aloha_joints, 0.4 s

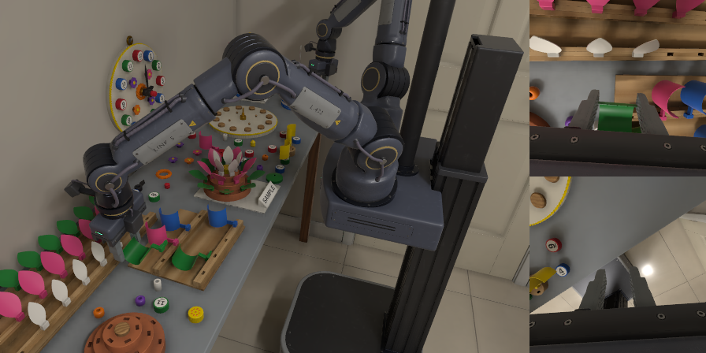R joints 44 5 5 121 -17 43 3, 287 -404 139, 3 7 -100, -51 -86 -7, 30. L joints 28 46 -15 65 7 61 -45, 511 498 77, 8 -19 -98, -7 -98 18, 47. Torso joints 527. Base. Camera 52 1056 680, 24 -81 -53, -95 -31 4
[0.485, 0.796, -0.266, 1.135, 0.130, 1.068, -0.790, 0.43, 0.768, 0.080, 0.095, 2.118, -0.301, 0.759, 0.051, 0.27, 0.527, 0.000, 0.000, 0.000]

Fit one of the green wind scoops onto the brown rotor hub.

[0.279, 0.643, -0.402, 1.240, 0.078, 1.123, -0.515, 0.34, 0.623, 0.046, 0.215, 2.149, -0.178, 0.811, 0.189, 0.27, 0.526, 0.000, 0.000, 0.000]
